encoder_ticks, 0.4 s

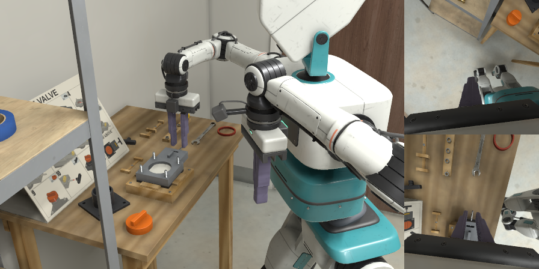R joints 93 77 -86 127 95 -96 -4, 344 -325 75, 0 0 -100, -81 59 0, 25. L joints 137 60 -99 129 -51 100 -110, 280 230 228, 0 0 -100, 0 -100 0, 0. Torso joints 322. Base. Camera 583 1008 804, -20 -86 -46, -97 24 -2
3109,2929,1074,3493,3129,959,2004,25,3612,2734,923,3514,1467,3191,802,0,322,0,0,2048

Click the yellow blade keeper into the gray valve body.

3126,3089,1125,3445,3154,894,1802,56,3612,2734,923,3514,1467,3191,802,0,322,0,0,2048
